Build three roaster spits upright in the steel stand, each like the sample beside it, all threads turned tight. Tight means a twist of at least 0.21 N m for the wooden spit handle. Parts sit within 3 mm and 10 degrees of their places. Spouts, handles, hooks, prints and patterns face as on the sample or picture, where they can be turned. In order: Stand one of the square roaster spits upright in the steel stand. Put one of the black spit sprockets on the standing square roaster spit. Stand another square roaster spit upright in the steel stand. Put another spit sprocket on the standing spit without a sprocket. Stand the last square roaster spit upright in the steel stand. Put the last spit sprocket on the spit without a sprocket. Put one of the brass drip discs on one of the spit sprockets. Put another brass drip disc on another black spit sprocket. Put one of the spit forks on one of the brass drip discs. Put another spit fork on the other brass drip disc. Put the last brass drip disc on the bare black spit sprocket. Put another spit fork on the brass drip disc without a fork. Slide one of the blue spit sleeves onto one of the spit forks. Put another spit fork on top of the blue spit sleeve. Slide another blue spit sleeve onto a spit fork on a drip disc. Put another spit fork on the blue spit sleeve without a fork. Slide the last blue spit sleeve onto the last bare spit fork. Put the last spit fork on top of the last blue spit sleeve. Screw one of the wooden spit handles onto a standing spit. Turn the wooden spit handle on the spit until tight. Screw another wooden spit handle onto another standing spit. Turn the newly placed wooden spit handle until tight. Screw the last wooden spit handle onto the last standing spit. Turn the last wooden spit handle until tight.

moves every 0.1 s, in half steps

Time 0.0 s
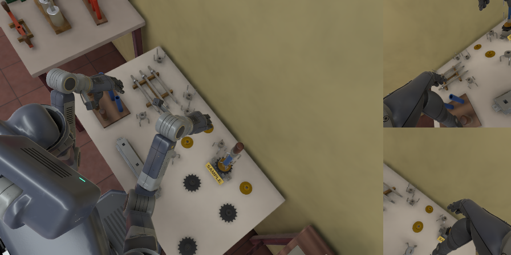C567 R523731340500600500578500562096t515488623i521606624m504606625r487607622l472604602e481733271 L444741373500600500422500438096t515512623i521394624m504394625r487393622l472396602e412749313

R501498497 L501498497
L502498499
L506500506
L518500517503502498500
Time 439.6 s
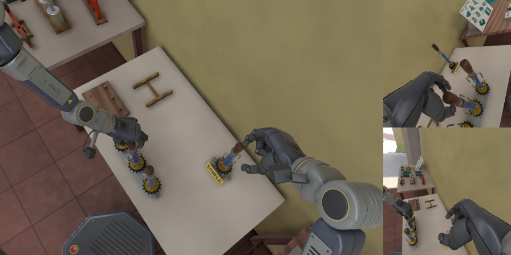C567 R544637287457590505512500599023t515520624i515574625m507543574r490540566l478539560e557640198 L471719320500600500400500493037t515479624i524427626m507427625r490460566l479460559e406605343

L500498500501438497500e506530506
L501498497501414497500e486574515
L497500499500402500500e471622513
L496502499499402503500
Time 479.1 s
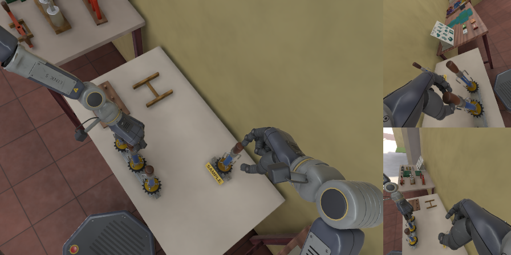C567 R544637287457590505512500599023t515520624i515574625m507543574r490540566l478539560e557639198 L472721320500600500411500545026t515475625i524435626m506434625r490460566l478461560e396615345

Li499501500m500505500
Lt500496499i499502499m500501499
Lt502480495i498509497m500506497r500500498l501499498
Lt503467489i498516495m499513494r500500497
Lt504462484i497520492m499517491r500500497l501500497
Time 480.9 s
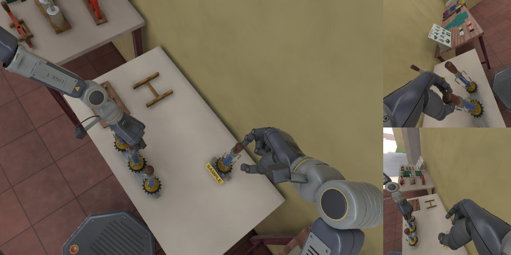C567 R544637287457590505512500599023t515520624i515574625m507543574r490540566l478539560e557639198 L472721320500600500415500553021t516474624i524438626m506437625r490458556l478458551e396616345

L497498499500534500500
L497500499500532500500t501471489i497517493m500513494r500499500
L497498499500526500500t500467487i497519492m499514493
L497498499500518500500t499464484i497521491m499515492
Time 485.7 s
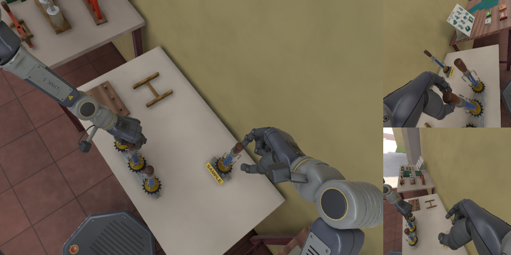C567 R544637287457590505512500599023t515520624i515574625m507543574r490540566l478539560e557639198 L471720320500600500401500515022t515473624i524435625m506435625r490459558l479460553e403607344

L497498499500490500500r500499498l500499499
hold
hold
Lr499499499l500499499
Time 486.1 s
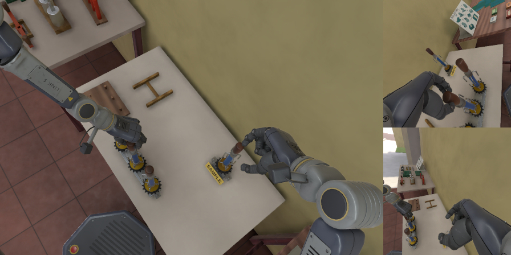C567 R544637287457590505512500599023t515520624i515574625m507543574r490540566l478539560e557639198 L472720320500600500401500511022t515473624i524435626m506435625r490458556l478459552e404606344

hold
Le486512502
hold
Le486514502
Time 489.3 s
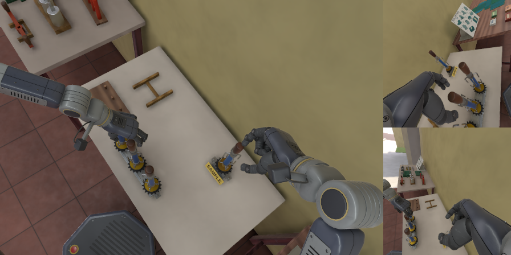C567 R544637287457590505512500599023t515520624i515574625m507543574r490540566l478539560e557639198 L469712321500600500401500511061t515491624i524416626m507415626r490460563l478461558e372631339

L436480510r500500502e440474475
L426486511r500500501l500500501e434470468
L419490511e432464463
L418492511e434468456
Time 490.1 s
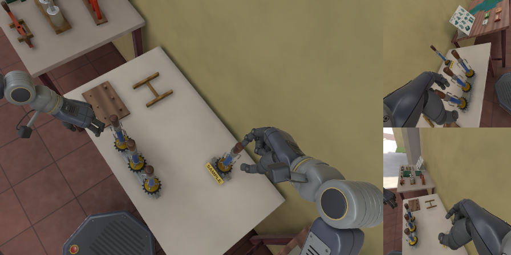C567 R544637288457590505512500599023t515520624i515574625m507543574r490540566l478539560e557639198 L435708326500600500401500510061t515492624i524416626m507415626r490460566l478461560e341622317

L432498511e459496444
L444500509e474496458
L460500506e482498470
L480500502
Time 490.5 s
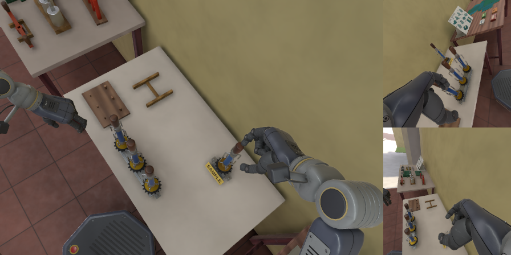C567 R543637287458590505512500599023t515520624i515574625m507543574r490540566l478539560e557639198 L422708328500600500401500510061t515492624i524416626m507415626r490460566l478461560e334622306

hold
hold
hold
hold
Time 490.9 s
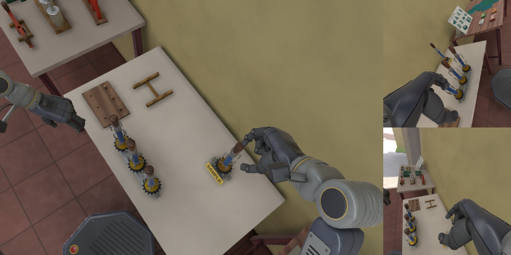C567 R544637288457590505512500599023t515520624i515574625m507543574r490540566l478539560e557640198 L422708329500600500401500511061t515492624i524416626m506415626r490460566l478461560e334622305

hold
hold
hold
hold
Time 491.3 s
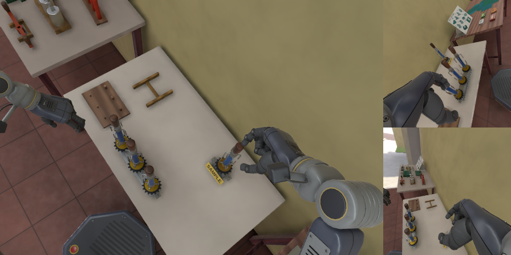C567 R543637287457590505512500599023t515520624i515574625m507543574r490540566l478539560e557640198 L422708329500600500401500511061t515492624i524416626m507415626r490460566l478461560e334622305

hold
hold
hold
hold
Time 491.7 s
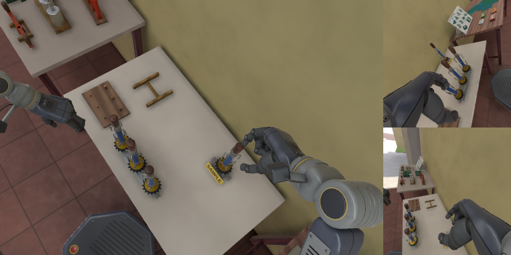C567 R543637288457590505512500599023t515520624i515574625m507543574r490540566l478539560e557640198 L422708329500600500401500511061t515492624i524416626m507415626r490460566l478461560e334622305

done
